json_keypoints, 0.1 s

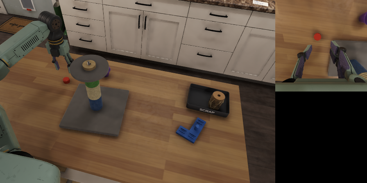R 795 115 119, 0 0 -100, 3 -100 0, 56. Base. Camera 82 -333 806, 67 7 -74, 14 -99 4
{"arm": {"points": [795.4, 114.9, 238.5, 793.7, 153.1, 118.5, 796.1, 76.7, 118.5]}, "base": [0.0, 0.0, 0.000]}

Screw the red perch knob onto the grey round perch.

{"arm": {"points": [806.1, 130.0, 193.0, 800.8, 168.0, 73.0, 811.1, 92.2, 72.9]}, "base": [-0.1, 0.0, 0.000]}
